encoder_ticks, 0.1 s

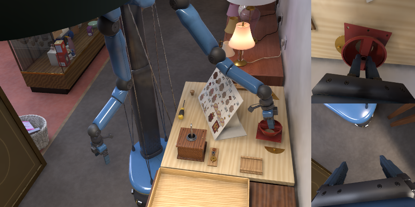R joints 78 -10 72 0 -62 0, 132 -448 727, 0 0 -100, 98 22 0, 94. L joints 14 37 38 -7 -60 26, 659 384 895, 22 17 -96, -61 80 0, 19. Torso joints 831. Base. Camera 1471 -739 2111, -70 37 -61, 53 84 -10
2930,1938,2862,2048,1346,2045,94,2206,2471,2476,1966,1362,2346,19,831,0,0,2048

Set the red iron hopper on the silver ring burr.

2932,1939,2859,2049,1347,2043,94,2168,2506,2486,1957,1311,2381,0,831,0,0,2048
